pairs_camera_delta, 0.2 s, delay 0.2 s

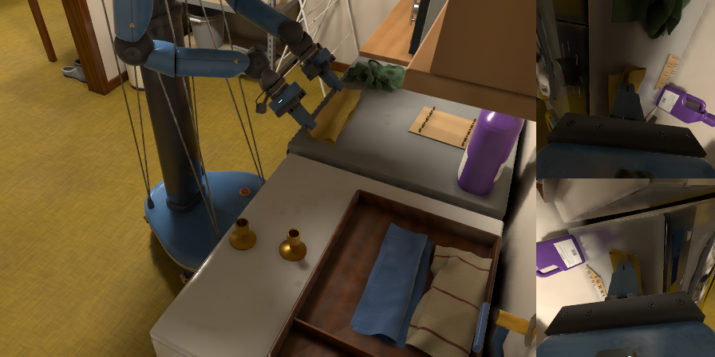R 118 -150 1258, 68 71 18, -58 37 73, 2. L 222 -287 1411, 68 72 17, 58 -37 -73, 2. Base. Camera 1610, 0 -74 -67

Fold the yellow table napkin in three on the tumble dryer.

R: position x=-1 y=+0 z=+0 rotation rx=-0.4 ry=+0.1 rz=-0.2 grip=+24 | L: position x=-1 y=-1 z=+1 rotation rx=+0.2 ry=+0.2 rz=-0.2 grip=+24 | base forward=+0 left=+0 turn_left=+0.0
